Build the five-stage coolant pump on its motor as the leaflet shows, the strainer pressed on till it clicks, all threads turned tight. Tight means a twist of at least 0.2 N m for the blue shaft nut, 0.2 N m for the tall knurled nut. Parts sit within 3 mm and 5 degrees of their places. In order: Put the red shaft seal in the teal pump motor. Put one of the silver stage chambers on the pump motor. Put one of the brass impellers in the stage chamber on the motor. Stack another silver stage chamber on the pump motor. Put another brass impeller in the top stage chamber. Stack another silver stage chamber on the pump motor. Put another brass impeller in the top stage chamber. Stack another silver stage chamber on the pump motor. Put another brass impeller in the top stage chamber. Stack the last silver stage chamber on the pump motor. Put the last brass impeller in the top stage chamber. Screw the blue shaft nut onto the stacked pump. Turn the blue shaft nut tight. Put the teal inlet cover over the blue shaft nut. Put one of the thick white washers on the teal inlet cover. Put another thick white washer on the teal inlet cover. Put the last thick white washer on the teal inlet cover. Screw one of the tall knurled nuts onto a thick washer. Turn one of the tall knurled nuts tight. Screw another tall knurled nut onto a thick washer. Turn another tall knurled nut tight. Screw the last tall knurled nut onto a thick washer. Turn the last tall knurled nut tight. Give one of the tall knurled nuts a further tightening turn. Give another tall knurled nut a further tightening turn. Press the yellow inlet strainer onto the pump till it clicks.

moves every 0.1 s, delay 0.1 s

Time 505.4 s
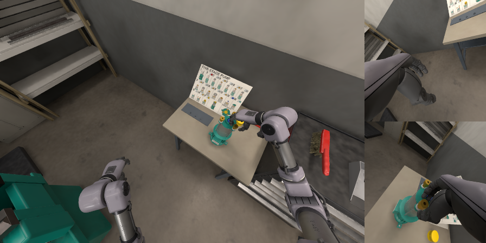C561 R576648322500600500430500572035t515523624i523571625m505574626r489540566l473538559e613633235 L431665267495600498512499401059t515490625i524416626m505416625r486415622l464416609e465653180

hold
Rt500503500i500498500m500497500
Rt500505500i500496500m500496500
Rt500505500m500495500
Rt500505500i500496500m500495500
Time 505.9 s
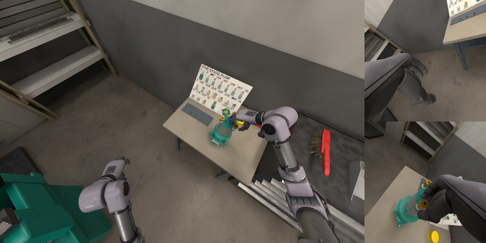C561 R576648322500600500430500572029t515525624i522569625m505570625r489540566l473538559e613633235 L431665267495600498512499401059t515490625i524416626m505416625r486415622l464416609e465653180

Rt500504500i500496500m500495500
Rt500504500i500496500m500495500
Rt500499500i500501500m500499500
Rt501513496i500495498m500494497r500500499l500500499
Rt503528489i499487496m500487494r500500497l500500497
Rt505538481i498481493m500482491
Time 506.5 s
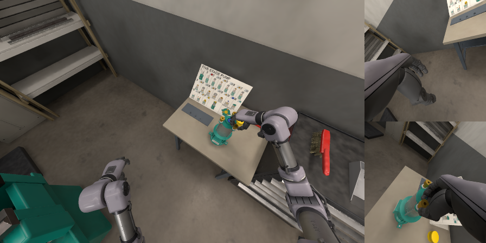C561 R576648322500600500430500572018t515532624i522565625m505564625r489540565l473538558e613633235 L431665267495600498512499401059t515490625i524416626m505416625r486415622l464416609e465653180

R500500500500502500500t505536482m500482491r500500497l500500498
R500500500500506500500i498481493m500481491r500500497l500500498
R500500501500509500500l500500498
R500500501500511500500r500500497l500500498
R500500501500511500500
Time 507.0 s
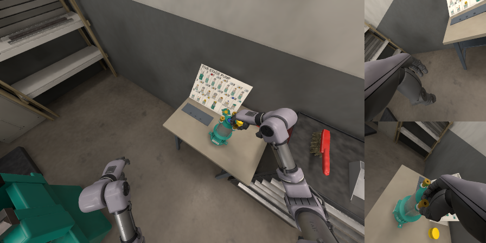C561 R576648322500600500437500578016t513533623i522564625m505564625r489540560l473538555e612634234 L431665267495600498512499401059t515490625i524416626m505416625r486415622l464416609e465653180

R500500501500511500500t509536482r500501497l500501498
R500500501500511500500
R501500501500511499500
R501500501500510499500t511537482r500501499l500501498
R501500502500507500500
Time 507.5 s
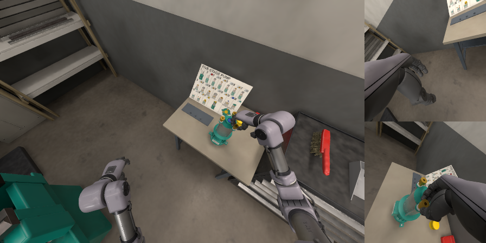C561 R575648322499600500454500589015t513532624i522562624m505564625r488541557l472539552e606639232 L431665267495600498512499401059t515490625i524416626m505416625r486415622l464416609e465653180

R502500502500505500500
R503499501500505499500i499485495r500501499l500501500
R502499501500505499500
R503500502500504499500
R503500502500504500500
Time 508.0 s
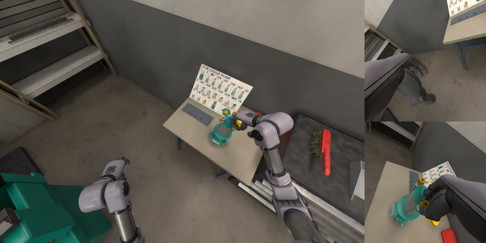C561 R575648322499600500461500592015t514532624i522561624m505564625r488543556l472540551e603641232 L431665267495600498512499401059t515490625i524416626m505416625r486415622l464416609e465653180

R503500502500504500500
R503500502500504499500
R503500501500505499500
R503500502500505499500
R503500502500505499500
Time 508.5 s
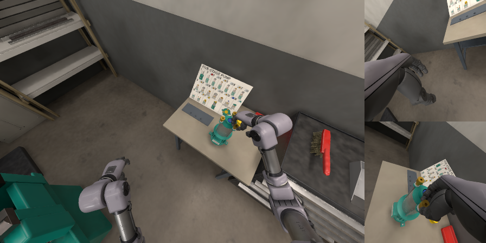C561 R575648322499600500466500594015t513532624i522561624m505564625r488543556l472540551e601642232 L431665267495600498512499401059t515490625i524416626m505416625r486415622l464416609e465653180

R503500502500505499500t510537481i499486494m500480490
R504500502500505500500
R504499501500504500500
R504499501500504499500
R504500502500505499500
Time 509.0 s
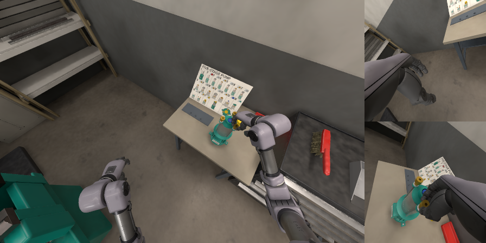C561 R575648322499600500472500596015t513533624i522560624m505564625r488543556l472540551e598643232 L431665267495600498512499401059t515490625i524416626m505416625r486415622l464416609e465653180

R503499502500505499500
R504499502500505499500
R504499502500505499500
R504499501500505499500
R504499501500505499500t511537481i499487495
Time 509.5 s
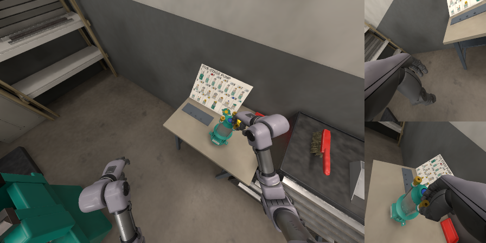C561 R575648322499600500479500598015t513532624i522560624m505564625r488543556l472540551e594645233 L431665267494600498512499401059t515490625i524416626m505416625r486415622l464416609e465653180

R504500502500505499500
R501500500500499500500
R501499500500498500500
hold
hold
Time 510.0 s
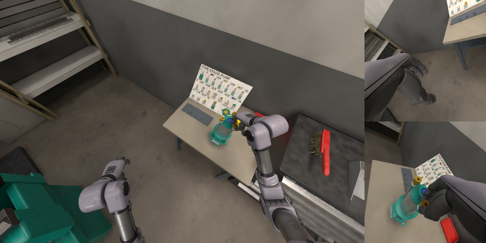C561 R575648322499600500479500598014t517533624i522561624m505564625r488543556l472540551e594645233 L431665267495600498512499401059t515490625i524416626m505416625r486415622l464416609e465653180

hold
Rt507536482
hold
R502500501500505499500
R502500502500509499500
R502500502500510499500
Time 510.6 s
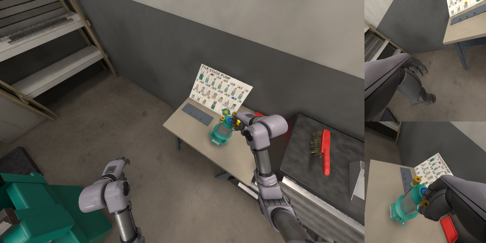C561 R575648322500600500484500599014t516533624i522560624m505564625r488543556l472540551e591646233 L431665267494600498512499401059t515490625i524416626m505416625r486415622l464416609e465653180

R503499502500510500500
R503499502500508500500
R501500501500499500500
hold
hold
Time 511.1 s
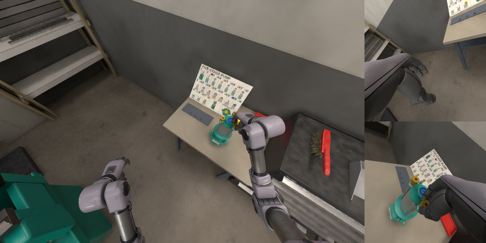C561 R575648322499600500489500599014t516533624i522560624m505564625r488543556l472540551e588647233 L431665267495600498512499401059t515490625i524416626m505416625r486415622l464416609e465653180

hold
Rt506536481
Rt505530486i499490496m500483492
Rt502512497i500496499m500493498
Rt501500500i500501500m500500501
Rt501500500m500501500
R501500500t501500500i500501500
Ri500501500m500501499
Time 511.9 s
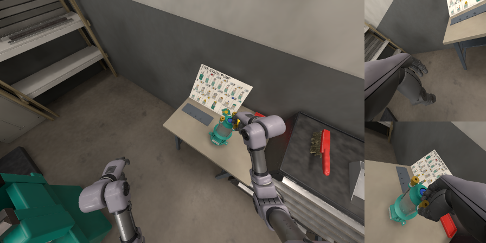C561 R575648322499600500489500599020t516529624i522562624m505566625r488543556l472540551e588647233 L431665267495600498512499401059t515490625i524416626m505416625r486415622l464416609e465653180

Rt500499499i500502500m500502499
Rt500493499i501507500m500506500r500499502l500499502
Rt500492500i501510501r500499505l501498505
Rt499495501i501506501m500503501r500499505l501498506
Rt499499501i500501501m500500501r500499506l500499505
Rm500499500r500499505l500499503
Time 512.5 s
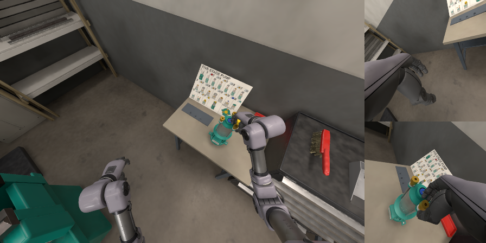C561 R575648322499600500489500599034t515522625i523571625m505571626r489541562l473538557e588647233 L431665267495600498512499401059t515490625i524416626m505416625r486415622l464416609e465653180

Ri500499500r500499504
Rl500500501
Rr500500501
R500499500
R500494500
R500487500
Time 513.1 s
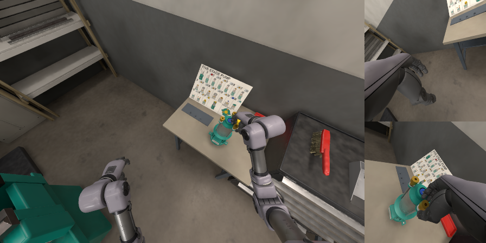C561 R575647322499600500489500599032t515523625i523570625m505571625r489540566l473538559e588647233 L431665267495600498512499401059t515490625i524416626m505416625r486415622l464416609e465653180

R500485500500499500500
R500487501500498500500i500501500m500501500
R498492501500496500500
R497494502500494500500
R495497504500490500500
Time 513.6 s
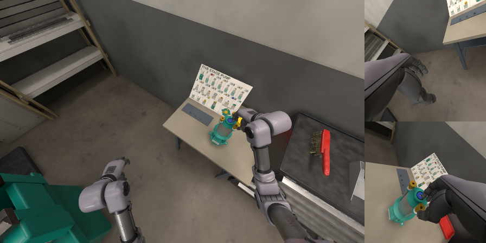C561 R574641322499600500485500599033t515523625i523571625m505571625r489540566l473538559e590645237 L431665267495600498512499401059t515490625i524416626m505416625r486415622l464416609e465653180

R495498505500486500500
R493499505500483500500
R492498506500482500500
R492498507500481500500
R492499507500481500500
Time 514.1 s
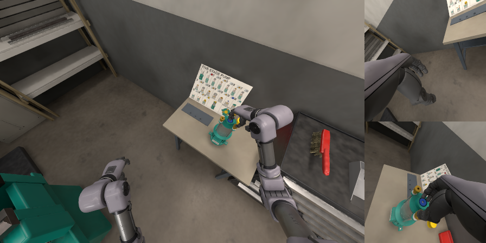C561 R570640325500600500455500589033t515523625i523571625m505571625r489540566l473538559e595641242 L431665267495600498512499401059t515490625i524416626m505416625r486415622l464416609e465653180

R492500506500481500500
R492500506500481500500
R492499507501481500500
R492500506500481501500
R492501506500481501500
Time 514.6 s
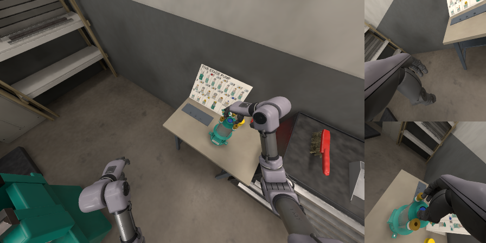C561 R566640329500600500427500568033t515523625i523571625m505571625r489540566l473538559e595638248 L431665267495600498512499401059t515490625i524416626m505416625r486415622l464416609e465653180

R492501507500481500500
R491501507500481500500
R491501506500481500500
R492500506500482500500
R493500505500484500500
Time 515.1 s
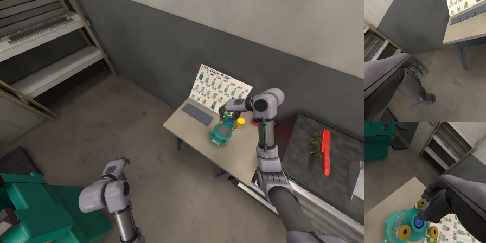C561 R562641332500600500409500542033t515523625i523571625m505571625r489540566l473538559e591635255 L431665267495600498512499401059t515490625i524416626m505416625r486415622l464416609e465653180

R495500504500486500500
R496501503500489500500
R497500503500492500500
R497500502500495500500
R498500501500497500500
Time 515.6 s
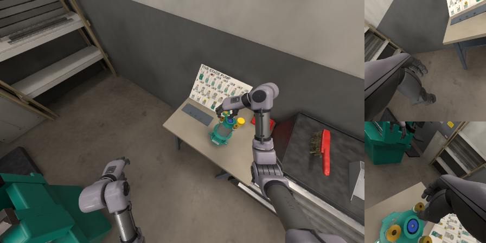C561 R559641334500600500402500521033t515523625i523571625m505571625r489540566l473538559e586632262 L431665267495600498512499401059t515490625i524416626m505416625r486415622l464416609e465653180

hold
hold
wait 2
R501505500
R501510501
R500513501
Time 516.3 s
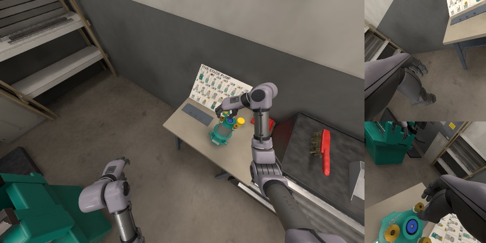C561 R560643334500600500402500521033t515523625i523571625m505571625r489540566l473538559e586633262 L431665267495600498512499401059t515490625i524416626m505416625r486415622l464416609e465653180

R499513501t500503500i500498500m500498500
R500511500t500506500i500495500m500495500
R501508500t500506500i500495500m500492500
Rt500506500i499495500m500495500
R500501500t500505500i499495500m500495500
